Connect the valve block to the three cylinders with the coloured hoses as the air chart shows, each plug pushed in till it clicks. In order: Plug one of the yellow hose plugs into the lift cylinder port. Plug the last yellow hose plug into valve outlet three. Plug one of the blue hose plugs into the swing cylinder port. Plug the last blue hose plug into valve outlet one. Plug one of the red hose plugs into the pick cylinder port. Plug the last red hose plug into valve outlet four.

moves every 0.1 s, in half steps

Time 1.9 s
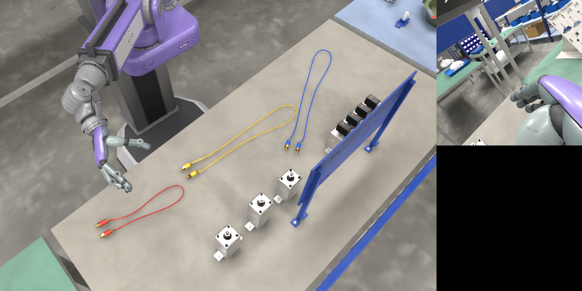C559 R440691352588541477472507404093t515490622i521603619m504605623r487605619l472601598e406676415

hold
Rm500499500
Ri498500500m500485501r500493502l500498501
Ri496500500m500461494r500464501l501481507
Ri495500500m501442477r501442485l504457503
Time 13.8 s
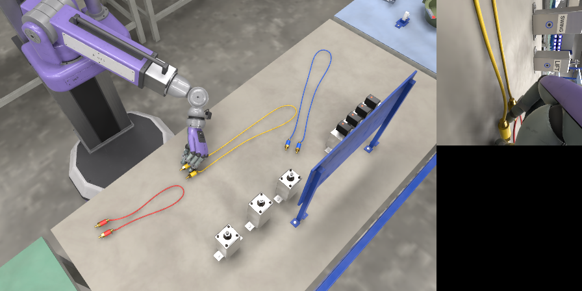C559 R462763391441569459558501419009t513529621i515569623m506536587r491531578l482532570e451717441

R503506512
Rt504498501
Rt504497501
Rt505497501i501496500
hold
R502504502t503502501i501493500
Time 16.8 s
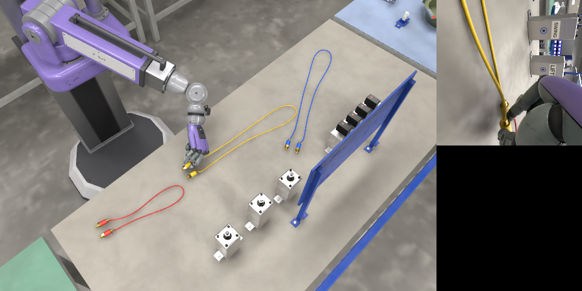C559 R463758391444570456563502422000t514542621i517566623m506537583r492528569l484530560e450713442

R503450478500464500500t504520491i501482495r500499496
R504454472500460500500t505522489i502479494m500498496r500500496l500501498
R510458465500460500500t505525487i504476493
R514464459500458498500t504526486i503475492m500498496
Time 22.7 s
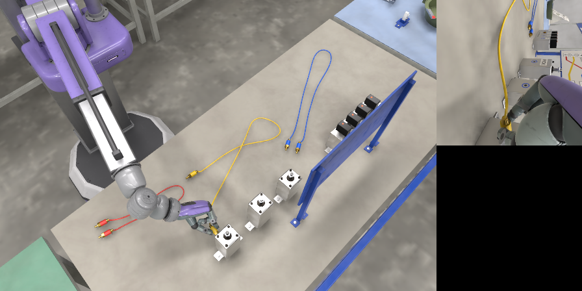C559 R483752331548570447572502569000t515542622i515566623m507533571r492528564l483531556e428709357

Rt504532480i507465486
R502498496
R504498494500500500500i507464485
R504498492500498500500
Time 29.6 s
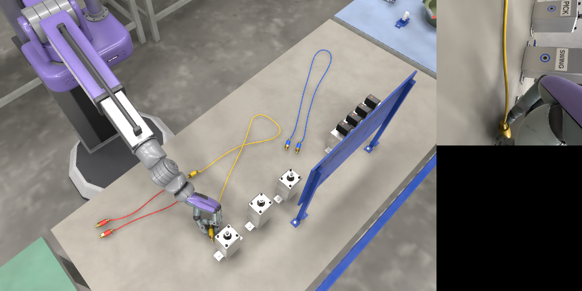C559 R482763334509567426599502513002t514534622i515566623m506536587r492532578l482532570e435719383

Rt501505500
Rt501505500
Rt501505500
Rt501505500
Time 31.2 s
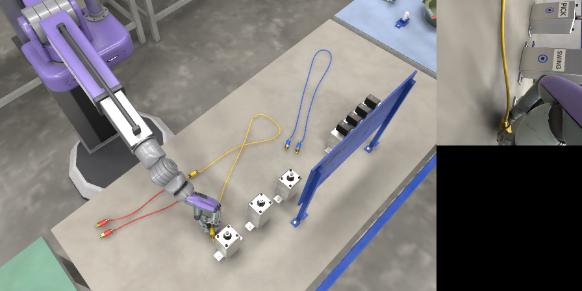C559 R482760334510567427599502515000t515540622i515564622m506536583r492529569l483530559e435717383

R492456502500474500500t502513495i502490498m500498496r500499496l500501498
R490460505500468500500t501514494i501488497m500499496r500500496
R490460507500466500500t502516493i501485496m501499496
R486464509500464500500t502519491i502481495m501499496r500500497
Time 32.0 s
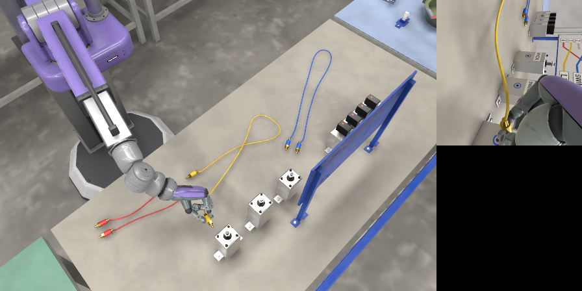C559 R478746339540567438583503556000t514541622i515565623m507534577r492528564l483531557e424705373

R500484498500472500500m500499496
R507492490500482500500m500499496
R506496492
Rt503522489i504477493m500499496l501500500
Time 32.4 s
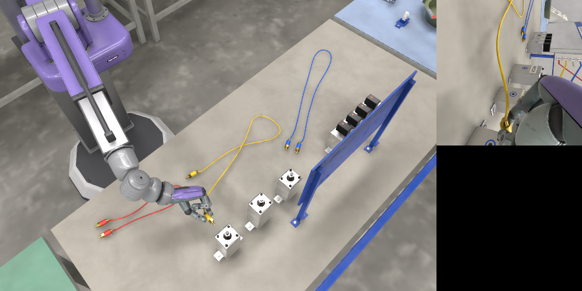C559 R479745338548567444574503567000t514541622i515564623m507533572r492528564l483531557e424703367

Rt501514494i502485497
Rt501511496i502489498
hold
Rt502512495
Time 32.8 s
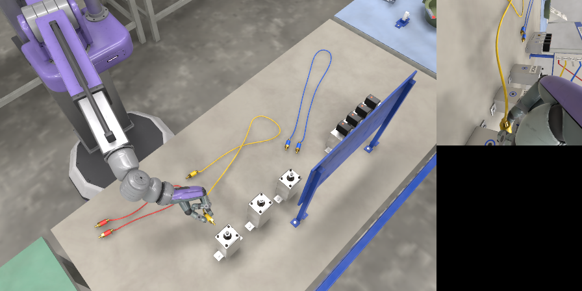C559 R479744338548567444574502567000t514540622i516564623m507533570r492528564l483531556e424703367

Rt502513495
R498502500
R502520492
R505542482
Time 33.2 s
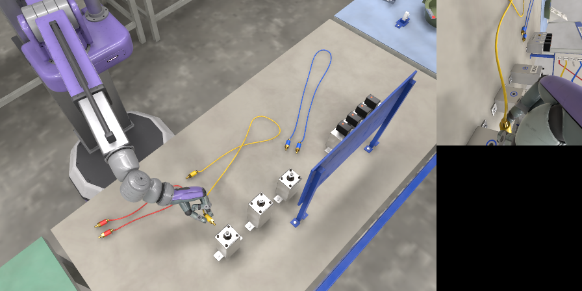C559 R480746338548567444574502567000t514540622i516564623m507533570r492528564l483531556e424705367

R511544475500502500500
R515528475
R513510481t502516493i501487497
R509502489t502513495i501489498
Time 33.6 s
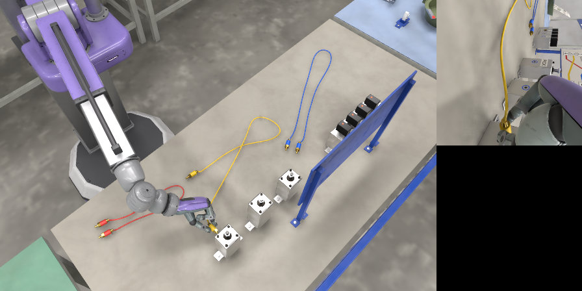C559 R482753333548567444575502566000t514540622i516564623m507533570r492528564l483531556e427710362

R504498496
hold
R498496498
hold
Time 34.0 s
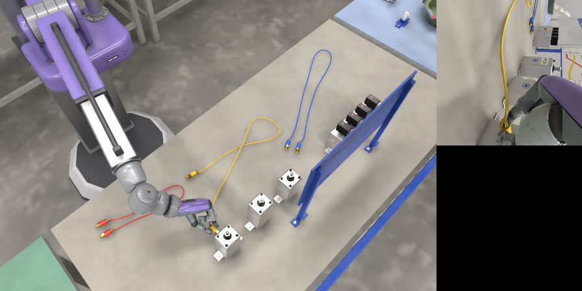C559 R483753332548567444575503566000t514540622i516564623m507533570r492528564l483531556e427710361

R500498498
R500498500
R500498500
hold
hold
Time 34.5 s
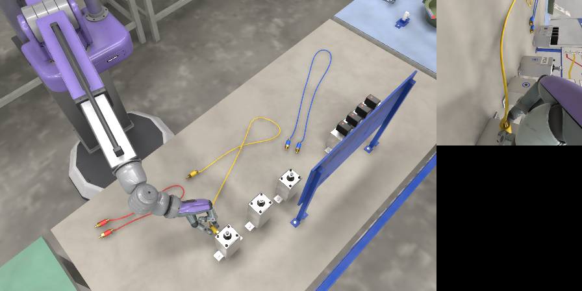C559 R483753332548567444575503566000t514540622i516564623m507533570r492528564l483531556e428710361

R500498498
hold
R502498496
R504498494t502516494i501487497
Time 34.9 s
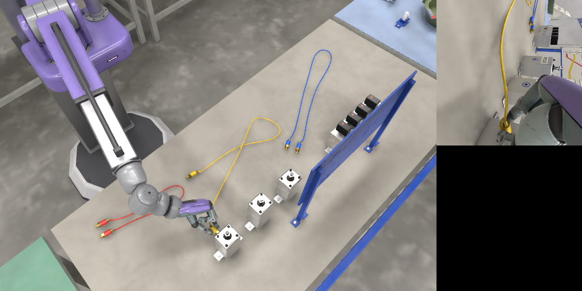C559 R484753332548567444575502566000t515540622i516564623m507533570r492528564l483531556e428711361

R504498494t503518492i502484496
R504498494t502520491i502481495
Rt501522489i503477493
Rt502524488i504475492
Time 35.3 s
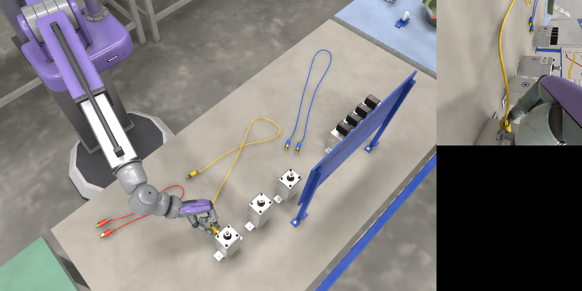C559 R484753332548568444575502566000t516541622i515565623m507533570r492528564l483531556e428710360

Rt502525487i505473491
hold
hold
hold
Rt505529484i505469489
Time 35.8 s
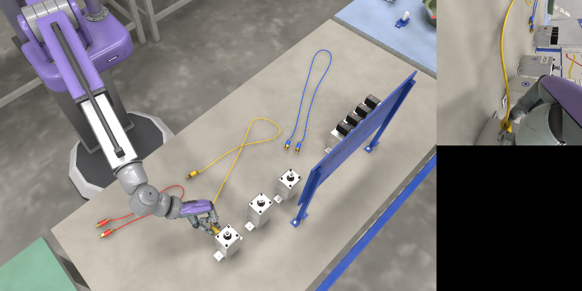C559 R484753331548568444575502567000t514541622i515564622m507533570r492528564l483531556e429710360

R500498494t506532481i507465486
Rt506533480i506464485
R502498492500500500500i505464485
R503498490500498500500
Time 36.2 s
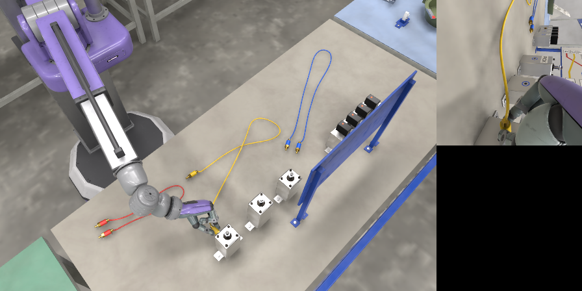C559 R484753331548568444574502567000t514541622i517564623m507533570r492528564l483531556e429710360

R503500486500496500500
R505500484500496498500
R507500482500496498500
R507500482t506533479
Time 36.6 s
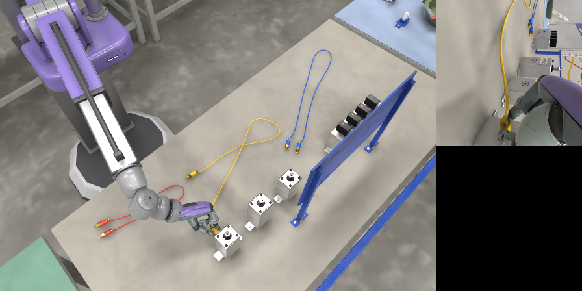C559 R485752330550568446572502569000t514542621i517564623m507533570r492528564l483531556e429711357

R509500479498498500500
hold
hold
hold
R511504483
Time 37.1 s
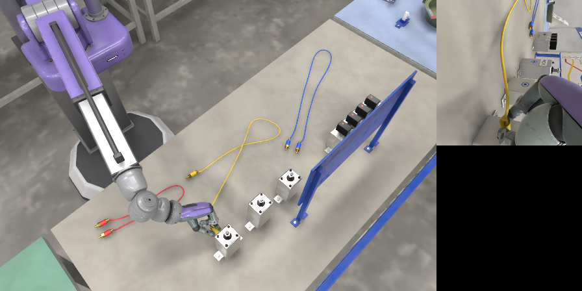C559 R485752330551568447570502571000t516543621i518565623m507533570r492528564l483531556e429710355

R513506483
R515506483500502498500
R515506481500500498500
hold
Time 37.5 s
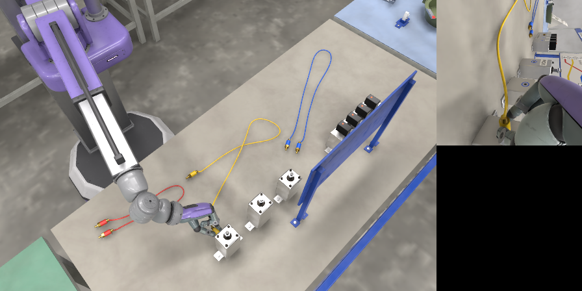C559 R486753329552568448570502572000t517543621i517565623m507533570r492528564l483531556e430711355

hold
hold
R507504488498504500500t502524487i503471490
R506502492t501509496i501490498r500500499
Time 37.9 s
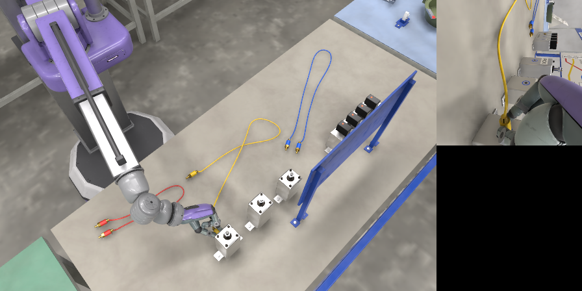C559 R486753329551568448570502571000t517543621i516566623m507533570r492528564l483531556e430711354

R500500500t500499500i501500500r500500499
R498500502500504498500i501500500r499500500
R496502508t500499500r499500500
R495500510500504500500t500499500i500499500r500500499
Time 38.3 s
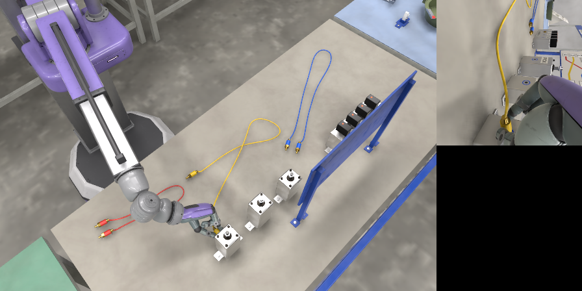C559 R486753329551568446572502570000t517541621i517568623m507533570r492528564l483531556e430711356

R495498512t500497500i500501500r500500499
R495498512498502500500t501496499i501504500
R495498512t501496499i500503500
R495498510500502500500i500501500
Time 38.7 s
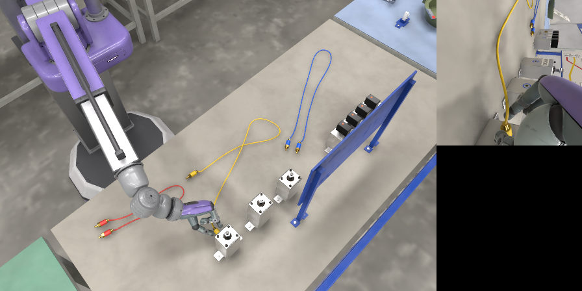C559 R485753331550567445572503569000t517537620i518571623m507532570r492528564l483531556e429711359

R494496508t499498501i499498500m500500503r500500502l500500502
R494498506t499495501i499497500m500502509r500500503l499500505
Rt498494502i498497500r499501509l499501510
Rt498495501i499497500m500501506r499501507l500500506
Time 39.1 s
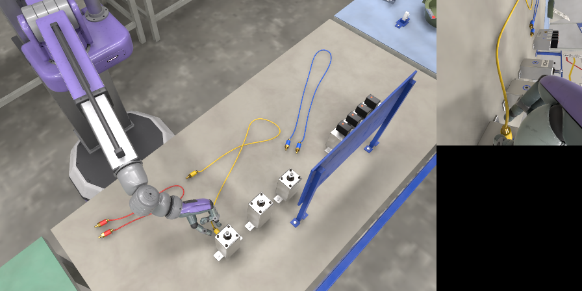C559 R484753332549568445573502568005t516531622i516568623m507534578r492529570l482531563e428711360

Ri499497500m500502508l501500506
Rm500502507r500501503l500500505
Rm500502507r500501503l500501506
Rr500501503l500502504
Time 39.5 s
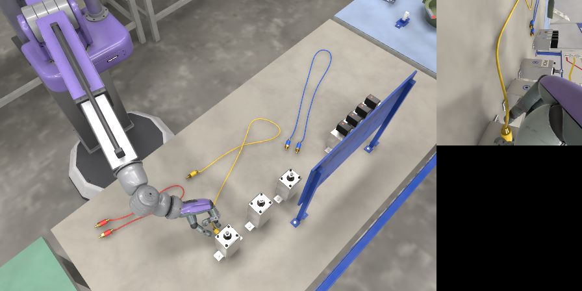C559 R484753332549568445573502568006t515530622i515566623m507536586r492530576l482532569e428711360

Rr500501502l500501502
R498496502r499501502l500501502
hold
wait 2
R502498496
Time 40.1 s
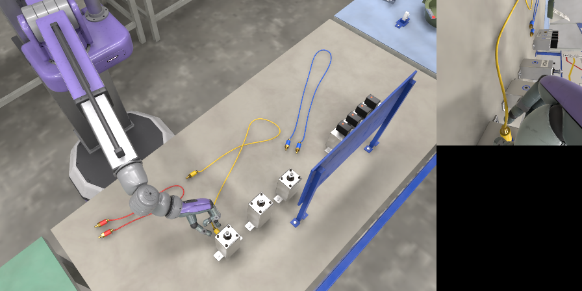C559 R484753332549568445573502568006t515530622i515566623m507536586r491531578l481532571e428711360

R506498494
R508496494
R506496496
hold
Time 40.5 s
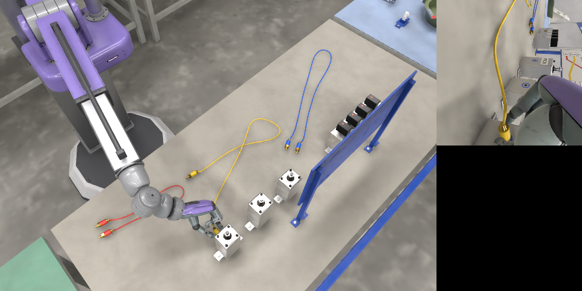C559 R486753331549568445573502568006t515530622i515566623m507536586r491531578l481532571e430711359

R500498498
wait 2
R498498502
Rt500503500i500496499
Rt500505500i501495499
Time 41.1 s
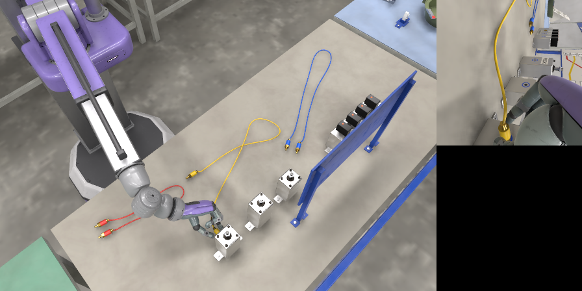C559 R486753331549568445573502568005t515530622i515565623m507536586r491531578l481532571e430711359

Ri501497500
Rt500505500i500506501
Rt500504500i499507501
Rt500504500
